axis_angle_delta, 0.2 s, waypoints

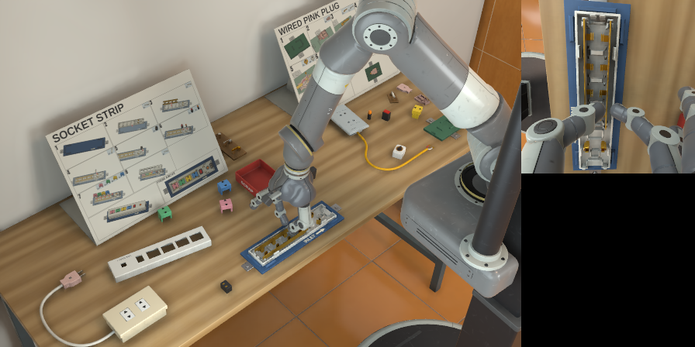R 403 269 43, 6 5 -100, 99 8 6, 6, tips 0 -16 175, 30 99 175, 0 13 178, -30 99 175. Base. Camera -527 1008 1318, 60 -42 -68, -58 -82 0

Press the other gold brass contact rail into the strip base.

position: 0.3 -0.8 2.1; rotation: -0.64 0.73 -0.26 0.4; gripper: 1.4; thumb: 0.0 -0.3 0.0; index: 0.0 1.5 -0.9; middle: 0.0 0.5 0.0; ring: 0.0 1.5 -0.9
base: 0.0 0.0 0.0
